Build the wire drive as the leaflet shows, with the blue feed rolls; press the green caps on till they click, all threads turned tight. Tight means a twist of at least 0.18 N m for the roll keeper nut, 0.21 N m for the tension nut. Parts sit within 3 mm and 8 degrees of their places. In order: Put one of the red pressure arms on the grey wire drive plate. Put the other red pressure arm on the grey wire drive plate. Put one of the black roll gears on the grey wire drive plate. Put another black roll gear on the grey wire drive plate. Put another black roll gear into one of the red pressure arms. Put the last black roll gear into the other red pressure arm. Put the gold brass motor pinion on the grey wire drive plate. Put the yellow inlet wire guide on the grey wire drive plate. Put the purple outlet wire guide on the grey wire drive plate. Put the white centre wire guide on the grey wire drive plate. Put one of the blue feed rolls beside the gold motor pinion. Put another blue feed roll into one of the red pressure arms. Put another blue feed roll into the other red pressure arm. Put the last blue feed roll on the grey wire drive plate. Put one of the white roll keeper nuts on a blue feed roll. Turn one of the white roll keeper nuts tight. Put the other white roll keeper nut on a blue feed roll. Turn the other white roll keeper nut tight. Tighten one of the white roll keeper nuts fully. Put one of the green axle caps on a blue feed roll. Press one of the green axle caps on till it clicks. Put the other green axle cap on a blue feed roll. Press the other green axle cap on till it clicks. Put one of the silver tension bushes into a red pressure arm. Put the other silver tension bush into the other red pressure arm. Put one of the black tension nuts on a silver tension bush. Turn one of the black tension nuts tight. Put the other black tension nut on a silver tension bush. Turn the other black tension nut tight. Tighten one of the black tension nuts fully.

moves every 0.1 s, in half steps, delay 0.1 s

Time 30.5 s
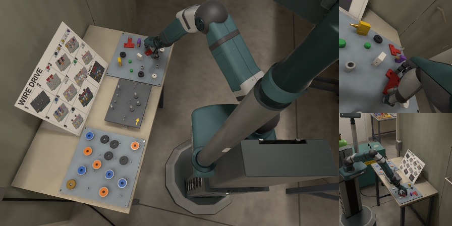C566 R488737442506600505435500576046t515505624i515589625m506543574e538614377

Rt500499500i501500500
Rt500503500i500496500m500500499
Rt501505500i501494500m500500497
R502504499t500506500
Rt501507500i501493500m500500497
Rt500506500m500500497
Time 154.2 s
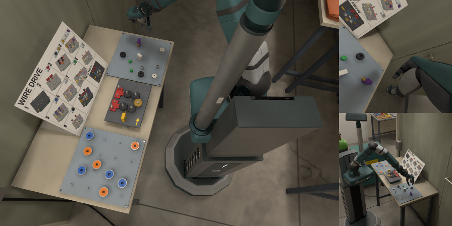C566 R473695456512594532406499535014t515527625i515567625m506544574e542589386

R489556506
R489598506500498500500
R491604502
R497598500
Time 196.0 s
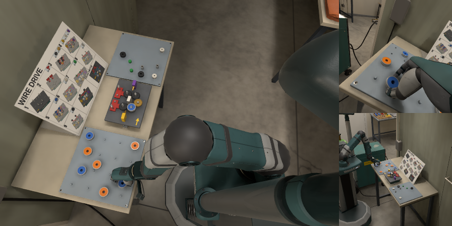C566 R462736269493597476404500528020t515522624i515571626m506544569e515600278

R500492500
R500474503m500500497
R500458513500502500500
R499448534500508500500
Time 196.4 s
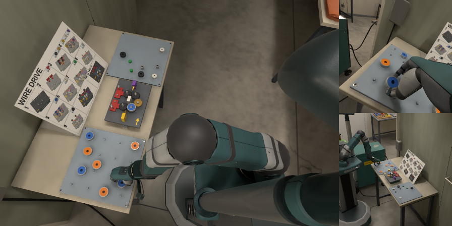C566 R462732270493597476404500528020t515522624i514571626m506544566e517598278

R498448558500514500500i502492498m500501497
R498454578500518500500
R497460592500522500500
R496466598500522500500
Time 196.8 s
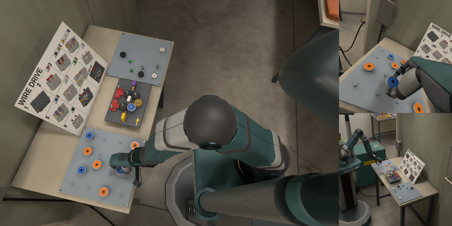C566 R461722283490597477408500539021t515522624i515571625m506545563e525590284

R496470601500522500500
R498472604500522500500
R498474604500522500500
R498478604502522499500
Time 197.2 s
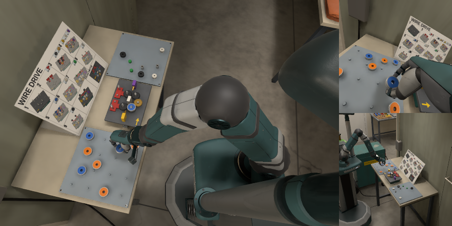C566 R460715305486597479416500555021t515522624i516571625m506545563e530586293

R496480605502520499500
R496482605501520502500
R499486605501520502500
R500488602500518500500
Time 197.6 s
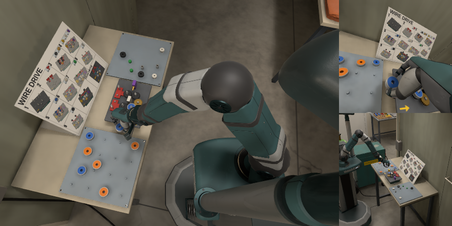C566 R459711327483597481426500567021t514522624i516571625m506545563e533586301

R499490598500518500500
R498496588500514500500
R500502574503512500500t502508499
R502508557501508502500
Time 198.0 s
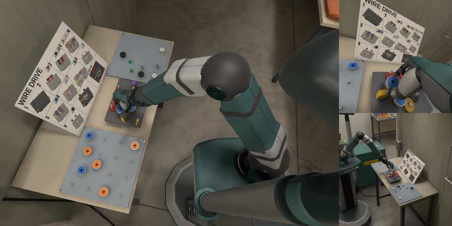C566 R458710346481597483435501576021t514522624i516571625m506545563e534588308

R501510540501506502500
R501506520
R502502506
R503500500500500500500
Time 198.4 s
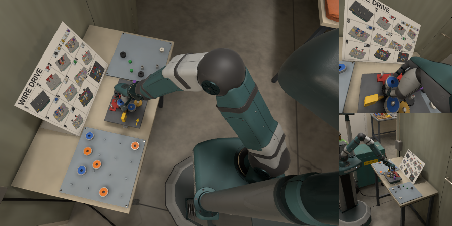C566 R457712353480597484438500578021t515522625i516571625m507545563e533591313

hold
R501498502
R504498502500498497500
R504498502499498496500
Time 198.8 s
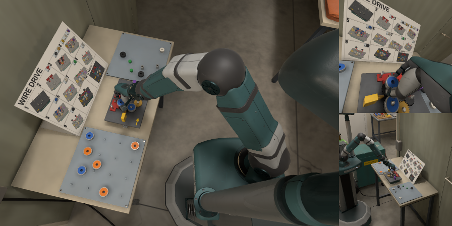C566 R458712353481597484437500578021t515522625i516571625m506545563e533591313

R504500502
R501504502
R500506500
R500508500
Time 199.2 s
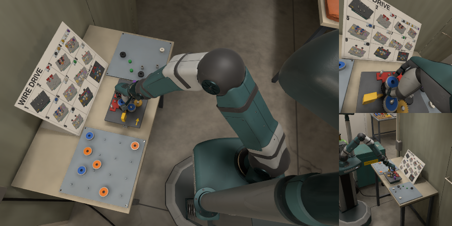C566 R458713354483597484437502578021t515522625i516571625m507545563e533591313

R502510499
R500510500
R500510500
R500510500
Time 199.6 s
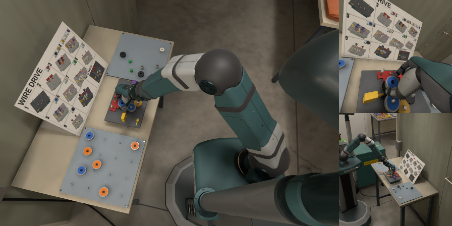C566 R458715354483597484437502578021t515522625i516571625m506545563e532593314

R500510500
R500510500
hold
hold
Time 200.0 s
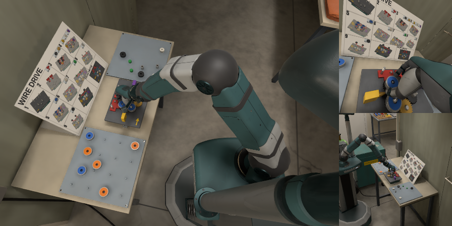C566 R458717354483597484437502578021t515522625i516571625m506545563e531594314

hold
R503500500t500505499i500496499
Rt500501500i500499500
Rt500498500i500502500
Rt500496500i500504500
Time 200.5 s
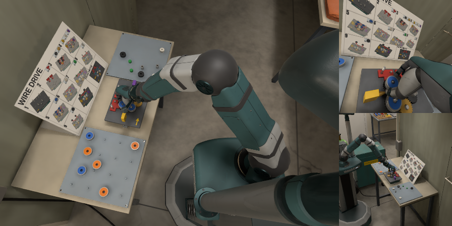C566 R459718354483597484437502578021t515522625i515571625m506545563e530594315

Rt500496500
hold
hold
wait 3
R497480492502496499500
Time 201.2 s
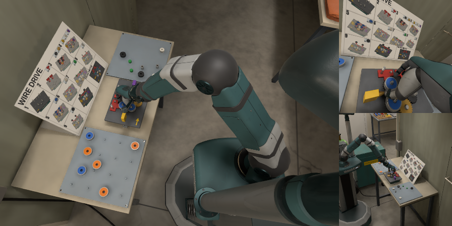C566 R459718354483597484437501578027t516518625i515575625m506545563e531594315

R489464483503490498500t500496500i500503500m500499502
R478468459506482495500t500497500m500499506
R463480435508472494500t500498500
R453494422509468495500m500500506
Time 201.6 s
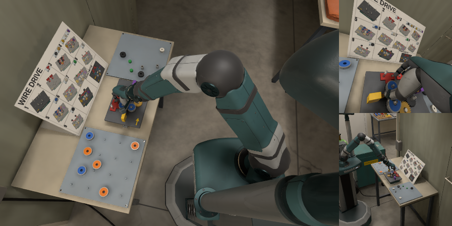C566 R456712349486598485431501573030t515515625i515577625m507544565e532591311

R450504415509466495500m500500506
R452510410509466495500
R452512410509466495500m500500503
R451516409509466495500
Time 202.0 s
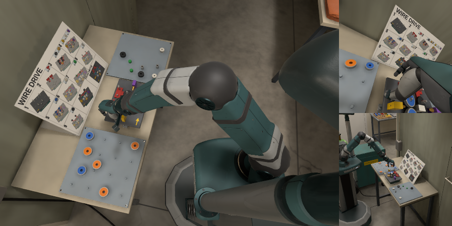C566 R446712332493599490415499553031t515515625i515578625m506544573e527592304

R451518409510464497500m500500501
R451520409510464497500
R451522409510466497500
R451524406512466498500t500501500
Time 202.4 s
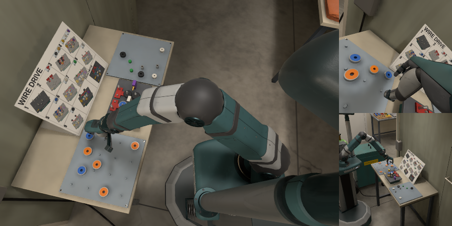C566 R436716313498600497404499528031t515515625i515578625m506544574e520596296

R452522408512466498500
R457520417510470500500
R463520425508474501500
R470518437507480499500
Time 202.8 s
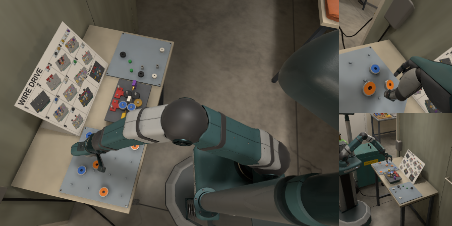C566 R426722294500600506400500503031t515515625i515578625m506544574e513603288

R477512452504484499500
R487506474503492500500
R497502490
hold
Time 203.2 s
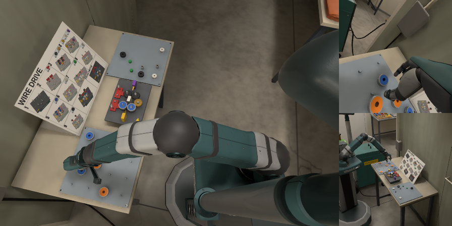C566 R421725285500600510400501491031t515515625i515578625m506544574e510608283

hold
R492516493500498500500
R486534488
R486542488500498500500
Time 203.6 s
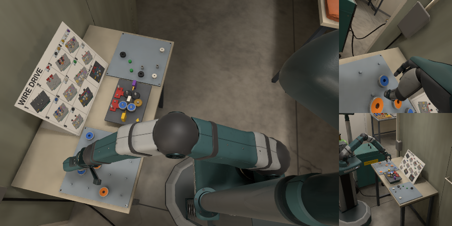C566 R420726284499600510400500490031t515515625i515578625m506544574e509609283

R490538490
R495530494
R499522498
R500512500
